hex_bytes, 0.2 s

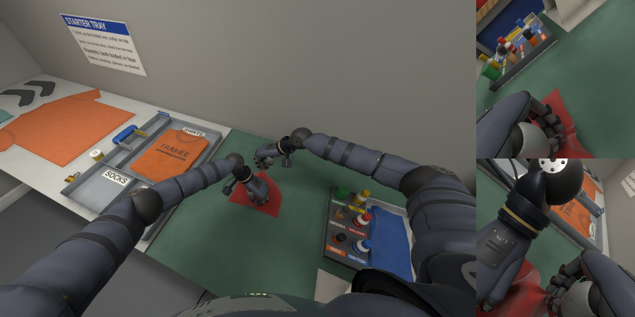R 104 582 440, -1 100 0, -91 -1 40, 0, tips 15 39 123, 21 54 125, 4 55 125, -13 49 122, -27 51 109. L 77 671 323, 1 100 -1, -92 1 40, 0, tips 16 -43 122, 22 -57 125, 4 -57 125, -13 -52 122, -28 -54 110. Base. Head -8 50. Camera 687, 0 77 64, 100 0 0

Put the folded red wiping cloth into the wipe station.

800800800800800800FFF8008008008008008008008008008008008008008008008018007B4800800800FEB800800800800800800800800800800800800800800800800800800800800
